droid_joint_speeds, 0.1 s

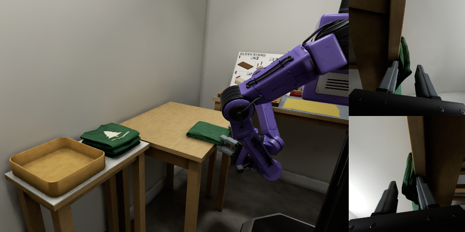R joints 57 3 29 88 -152 -156 116, 384 -45 735, 96 23 19, 19 0 -98, 39. L joints 57 11 29 91 -151 -162 121, 378 90 735, 96 -19 19, -19 0 98, 36. Torso joints 734. Base. Camera 156 920 1149, 46 -82 -34, -87 -50 4

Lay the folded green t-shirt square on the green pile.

[0.00, -0.03, -0.02, -0.04, 0.01, 0.04, 0.00, 0.61, -0.03, -0.02, 0.00, -0.07, -0.01, 0.02, 0.02, 0.63, 0.000, 0.000, 0.000, 0.00]
